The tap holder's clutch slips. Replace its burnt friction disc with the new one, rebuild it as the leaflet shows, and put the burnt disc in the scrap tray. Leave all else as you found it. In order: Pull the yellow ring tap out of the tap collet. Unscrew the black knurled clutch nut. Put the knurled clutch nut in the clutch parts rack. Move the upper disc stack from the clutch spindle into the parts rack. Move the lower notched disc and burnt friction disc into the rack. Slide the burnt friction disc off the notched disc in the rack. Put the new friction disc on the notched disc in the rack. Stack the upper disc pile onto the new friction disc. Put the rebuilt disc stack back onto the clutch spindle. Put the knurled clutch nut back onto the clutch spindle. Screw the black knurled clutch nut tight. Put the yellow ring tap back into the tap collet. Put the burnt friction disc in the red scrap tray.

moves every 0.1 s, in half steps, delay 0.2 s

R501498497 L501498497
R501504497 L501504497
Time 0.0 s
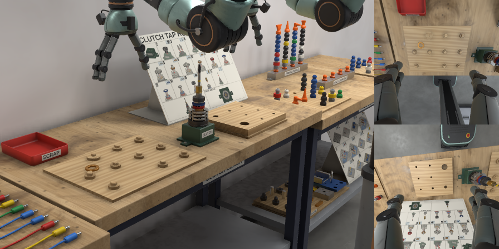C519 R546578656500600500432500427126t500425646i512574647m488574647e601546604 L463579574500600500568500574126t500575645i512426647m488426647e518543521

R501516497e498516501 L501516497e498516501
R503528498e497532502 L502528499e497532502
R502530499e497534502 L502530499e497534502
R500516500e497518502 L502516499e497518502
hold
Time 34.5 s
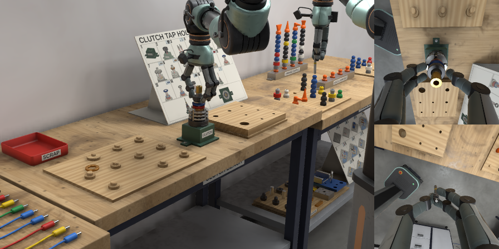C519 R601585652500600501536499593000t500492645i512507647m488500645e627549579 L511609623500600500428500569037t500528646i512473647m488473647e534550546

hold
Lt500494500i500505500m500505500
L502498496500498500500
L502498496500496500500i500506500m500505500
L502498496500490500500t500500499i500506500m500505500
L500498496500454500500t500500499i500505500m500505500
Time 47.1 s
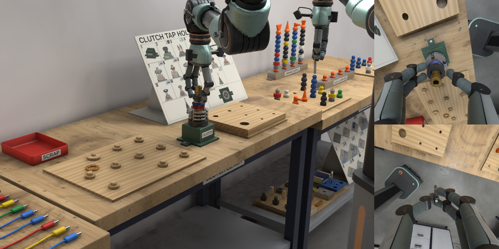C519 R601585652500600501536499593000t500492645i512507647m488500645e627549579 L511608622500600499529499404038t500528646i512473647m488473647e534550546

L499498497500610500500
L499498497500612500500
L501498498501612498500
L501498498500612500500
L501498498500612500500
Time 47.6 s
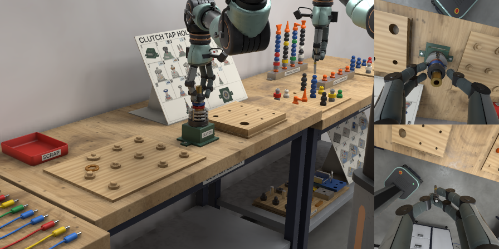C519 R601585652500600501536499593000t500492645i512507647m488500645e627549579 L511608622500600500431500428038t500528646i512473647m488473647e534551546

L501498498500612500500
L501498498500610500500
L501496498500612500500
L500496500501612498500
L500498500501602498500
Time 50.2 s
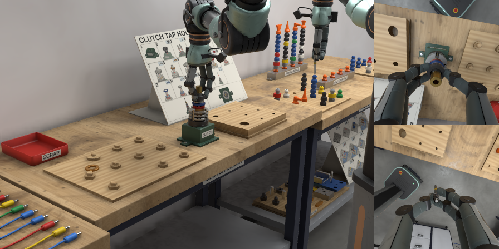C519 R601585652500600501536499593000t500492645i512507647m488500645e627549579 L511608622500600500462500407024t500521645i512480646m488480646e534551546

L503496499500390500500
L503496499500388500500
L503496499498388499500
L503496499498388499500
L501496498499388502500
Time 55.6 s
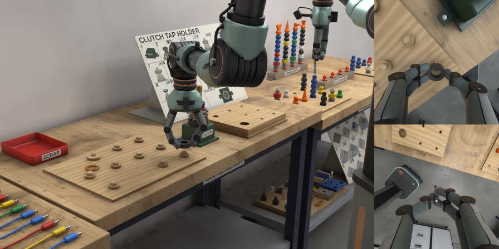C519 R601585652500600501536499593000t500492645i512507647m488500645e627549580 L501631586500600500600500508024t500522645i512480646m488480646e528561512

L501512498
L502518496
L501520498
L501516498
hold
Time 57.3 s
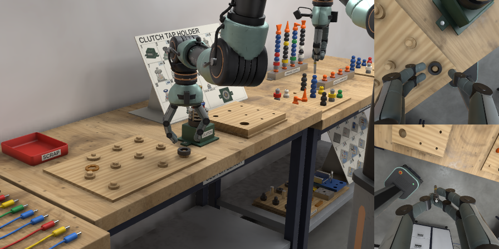C519 R601585652501600501536499593000t500492645i512507647m488500645e627549580 L503623590500600500600500508055t500537646i512465647m488465646e529560516

L516412550
L515418552
L518432555
L521452566
L521472575
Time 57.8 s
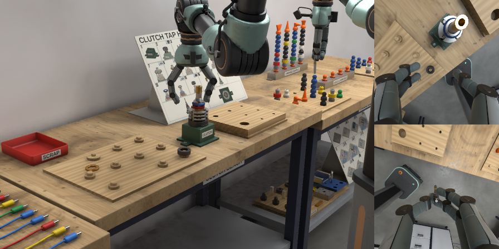C519 R601585652501600501536499593000t500492645i512507647m488500645e627549580 L506601604500600500600500508064t500542646i512460646m488460646e532557532

L520490568
L518504555
L511524531
L503542511
L500562500
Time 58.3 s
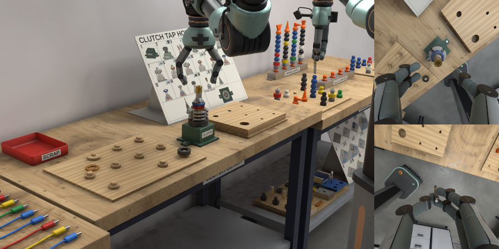C519 R601585653500600501536499593000t500492645i512507647m488500645e627549579 L511597622500600499600500508064t500542646i512460646m488460646e534550547

L499578497
L502574496
L501558498
L501540498
L501528498
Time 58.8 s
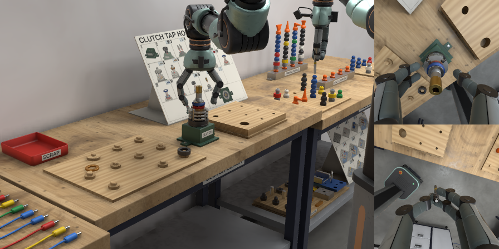C519 R601585652500600501536499593000t500492645i512507647m488500645e627549579 L512616623500600499600500508064t500542646i512460646m488460646e533550547

L502514496
hold
hold
L501498498
Lt500496500i500504500m500504500
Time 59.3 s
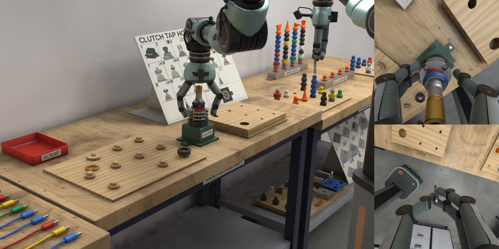C519 R601585652500600501536499593000t500492645i512507647m488500645e627549579 L512621623500600500600500508064t500542646i512460646m488460646e533550547

Lt500495500i500505500m500505500
Lt500495500i500505500
Lt500495500i500505500m500505500
Lt500495500i500505500m500505500
Lt500499500i500501500m500501500
Lt500493498i500505499m500505499
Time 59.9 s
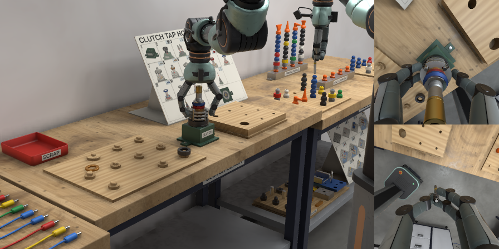C519 R601585652500600501536499593000t500492645i512507647m488500645e627549579 L511621623500600500600500508054t500536646i512465647m488465646e533550547

Lt500487497i500510498m500510498
L502498496500502500500t500483496i500513498m500513498
L501496498500512500500
Rt500507497i500490495 L501494498500520500500t500483496i500514498m500514498
L501488498502516501500
L501478498
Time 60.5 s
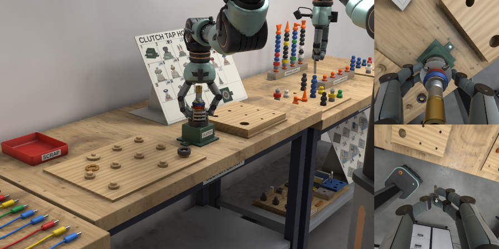C519 R601585652500600501536499593000t500492645i512507647m488500645e627549579 L511621623500600499600500499050t500534645i512466647m488466646e533550547

L501466498
L501456498
L501444498
L501436498
L501434498
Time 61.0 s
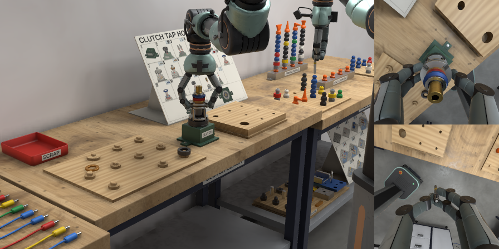C519 R601585652500600501536499593000t500492645i512508647m488500645e627549579 L511612623500600500600500497050t500534645i512467647m488466647e534551546

L501438498
L499452497
L499468497
L501484498
L501492498
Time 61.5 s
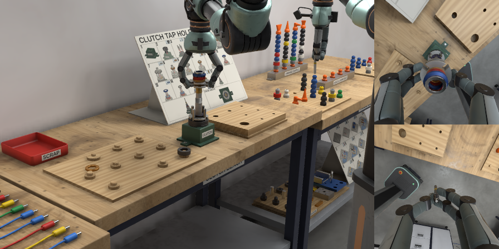C519 R601585652500600501536499593000t500492645i512508647m488500645e627549579 L511599623500600500600500497050t500534645i512467647m488466647e534550546

hold
hold
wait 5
L498488495
L494480490
L482484479
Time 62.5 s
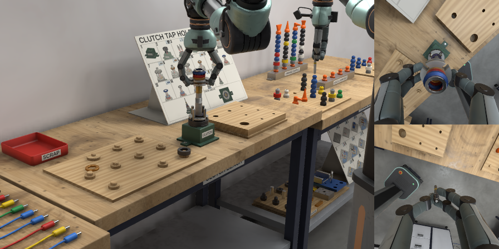C519 R601585652500600501536499593000t500492645i512508647m488500645e627549579 L511598623500600500600500497050t500534645i512467647m488466647e534550547

L467492468
L454500454
L445510447
L447530451
L457550458
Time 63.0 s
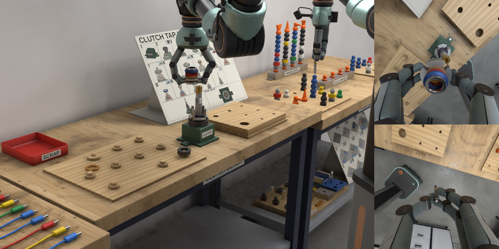C519 R601585652500600501536499593000t500492645i512508647m488500645e627549579 L503596615500600500600500497050t500534645i512467647m488466647e527553539

L467570464
L470580468
L471584470500500500500
L469586469
L472578471
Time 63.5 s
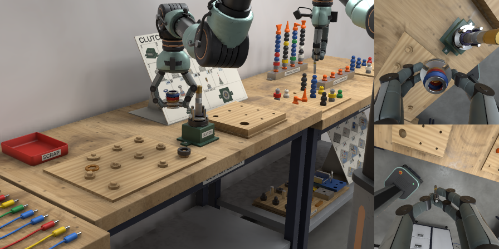C519 R601585652500600501536499593000t500492645i512508647m488500645e627549579 L492615605500600500600500497050t500534645i512467647m488466647e519555529

L477564476
L488548484
L495532493
L499520497
L502516496
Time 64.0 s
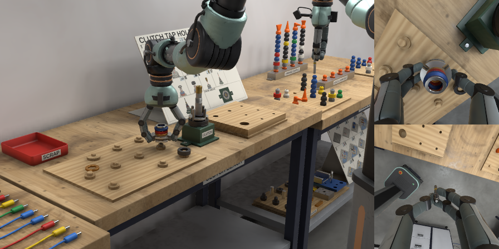C519 R601585652501600501536499593000t500492645i512508647m488500645e627549579 L485634599500600500600500497050t500534645i512467647m488466647e516555529

L502508496
hold
hold
hold
Lt500492499i500507499m500507499
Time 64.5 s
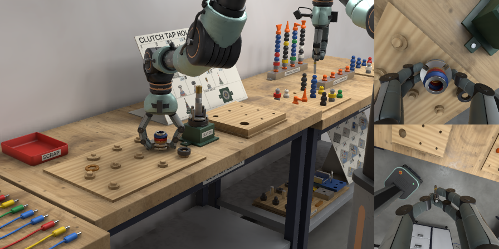C519 R601585652500600501536499593000t500492645i512508647m488500645e627549579 L485637599500600500600500497050t500534645i512467647m488466647e517555529

Lt500499500i500500501m500501500
L501496498t500501500i500498500m500498500
L501494498t500502500i500497500m500497500
L503484499t500503500i500496500m500496500
L501468498t500506500i500495500m500495500
L501450498
L504434500
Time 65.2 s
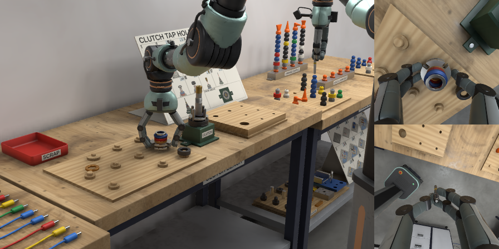C519 R601585652501600501536499593000t500492645i512508647m488500645e627549580 L485634599500600500600500497059t500538646i512462647m488462647e517555528

L513426509500498500500t500501500
L523420520500496500500
L536414531500494500500
L542412536498492499500
L549410540498492499500
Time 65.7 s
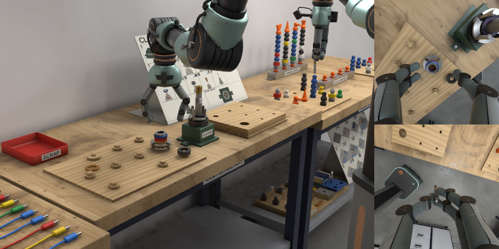C519 R601585652501600501536499593000t500492645i512508647m488500645e627549580 L490614603500600501600500499064t500541645i512460647m488460647e518556528

L550422541500494500500
L556444547500494500500
L562468554498494499500
L559486550498496499500
L549502540
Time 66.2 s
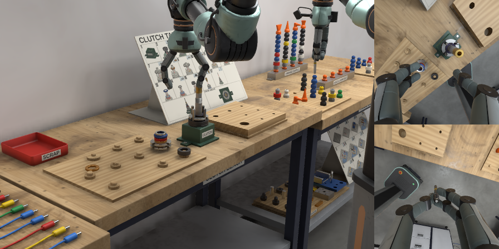C519 R601585652501600501536499593000t500492645i512508647m488500645e627549580 L504596616500600500600500506064t500541645i512460647m488460647e529552541

L529526523502498501500
L513546509
L504572500
L501586498
L499580497
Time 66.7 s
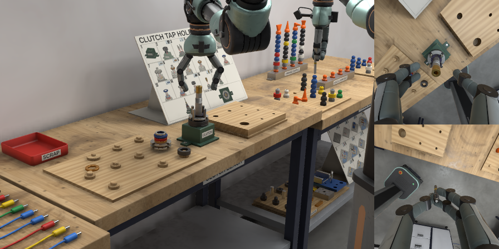C519 R601585652500600501536499593000t500492645i512508647m488500645e627549579 L511606622500600500600500508064t500541645i512460647m488460647e534550546

L501564498
L501546498
L501530498
L502516496
hold
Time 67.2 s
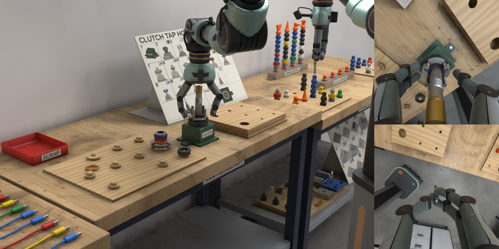C519 R601585652500600501536499593000t500492645i512508647m488500645e627549579 L511623623500600500600500508064t500541645i512460647m488460647e532550547

hold
hold
Lt500495500i500505500m500505500
hold
Lt500495500m500505500
Lt500495500i500505500m500505500
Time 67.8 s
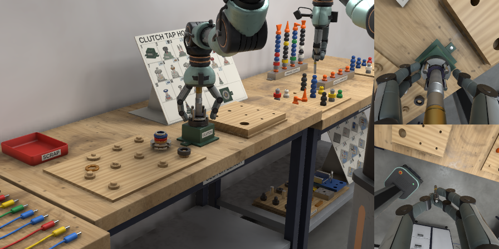C519 R601585652500600501536499593000t500492645i512508647m488500645e627549579 L511624622500600500600500508058t500538646i512463647m488463647e533550547

Lt500495500i500505500m500505500
Lt500496499i500504499m500503499
Lt500490498i500508498m500507499
Lt500484496i500513497m500512498
L501492498t500484496
L501482498t500483496i500514497m500514497
L501470498
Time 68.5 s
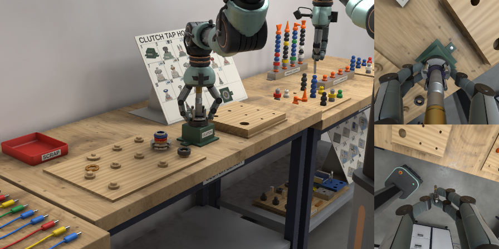C519 R601585652500600501536499593000t500492645i512508647m488500645e627549579 L511624622500600500600500508051t500534645i512466647m488466647e533550547

L501458498
L501450498
L501442498
L501432498
L501424498
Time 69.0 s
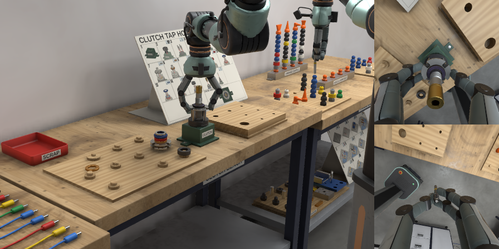C519 R601585652500600501536499593000t500492645i512508647m488500645e627549579 L511614622500600500600500508050t500534645i512466646m488467646e534551545

L499430497
L496442498
L489460494
L475478487
L452494476
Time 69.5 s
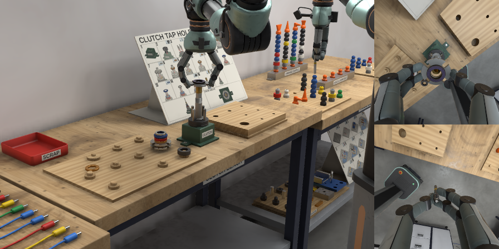C519 R601585652500600501536499593000t500492645i512508647m488500645e627549579 L511597622500600501600500508050t500534645i512466646m488467646e534550546

L431504464
L420516459
L416534458
L422548460
L425558461
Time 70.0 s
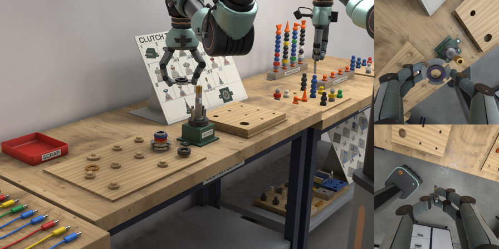C519 R601585652500600501536499593000t500492645i512508647m488500645e627549579 L494598614500600500600500508050t500534645i512466646m488467646e519552539

L431562464500500500500
L429564463
L429562463
L431562464
L434558466
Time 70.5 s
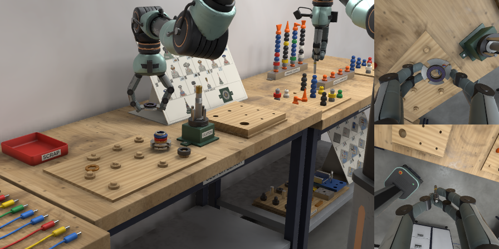C519 R601585652500600501536499593000t500492645i512508647m488500645e627549579 L473616605501600500600499508050t500534645i512466646m488467646e506550533

L439552469
L451542473
L468526483
L483512489
L496502495
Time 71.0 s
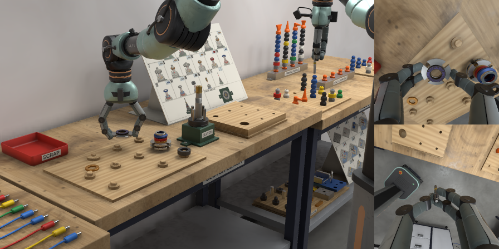C519 R601585652501600501536499593000t500492645i512508647m488500645e627549579 L457631597501600500600499508050t500534645i512466646m488467646e499544536

hold
hold
hold
hold
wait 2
L504494497
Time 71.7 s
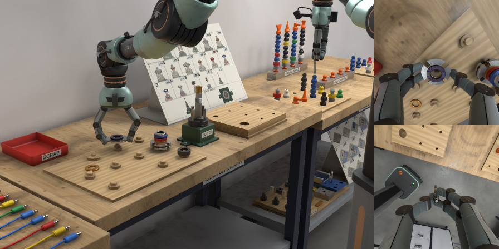C519 R601585652501600501536499593000t500492645i512508647m488500645e627549579 L455632596500600500600500507050t500534645i512466646m488467646e499544536

hold
L503496499
hold
L503498499
L504506497
L504516497
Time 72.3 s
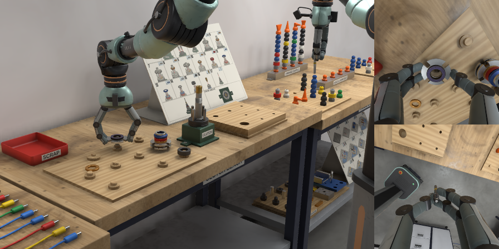C519 R601585652501600501536499593000t500492645i512508647m488500645e627549579 L455632596500600500600500507050t500534645i512466646m488467646e499544536

L502520496
L503518499
L503508499
hold
L503498495
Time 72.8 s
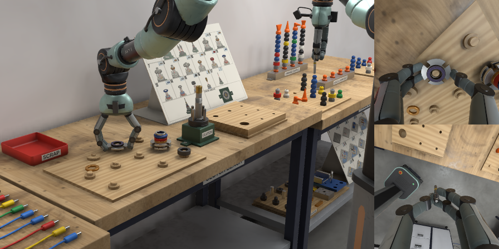C519 R601585652501600501536499593000t500492645i512508647m488500645e627549579 L455637596500600500600500507050t500534645i512466646m488467646e499542540

hold
Lt500487497i500510498m500510498
Lt500496500i500503500m500503500
Lt500501500i500499500m500499500
L502496496t500502500i500498500m500498500
L502494496t500502500i500496500m500496500
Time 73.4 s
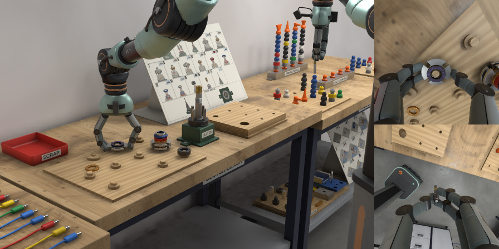C519 R601585652500600501536499593000t500492645i512508647m488500645e627549579 L455637596500600500600500507052t500536646i512466646m488467646e499542540

L502488496t500503500i500495500m500495500
L503480499t500505500i500495500m500495500
L503472499t500504500
L503464499
L504468497
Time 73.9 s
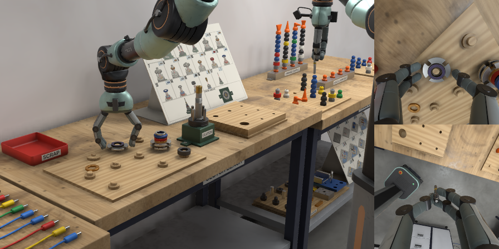C519 R601585652501600501536499593000t500492645i512508647m488500645e627549579 L455634596500600500600500508063t500541645i512460646m488461646e499544537

L502480496
L501488498
hold
hold
hold
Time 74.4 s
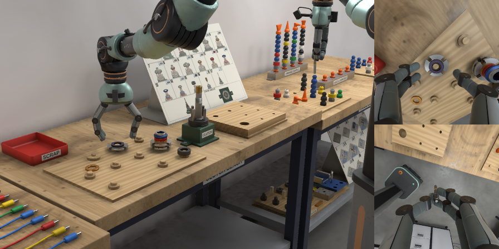C519 R601585652501600501536499593000t500492645i512508647m488500645e627549579 L455629596500600500600500508064t500541645i512460646m488460646e499545534

Ri500491496 Lm500499500
Lt500505502i500495502m500494502
Lt500515503i500484503m500484503
Lt500525502i500474502m500475502
Lt500528498i500473498m500476499
Li500481497m500480497
hold
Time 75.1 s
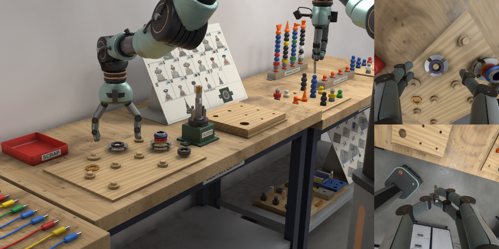C519 R601585652501600501536499593000t500492645i512508647m488500645e627549579 L455629596500600500600500507111t500565648i512436649m488437649e499545534

Lt500504499
hold
Lt500495500i500504500m500504500
Lt500487500i500512500m500512500
L503494499i500512500m500512500
L503492499t500490500i500511500m500511500
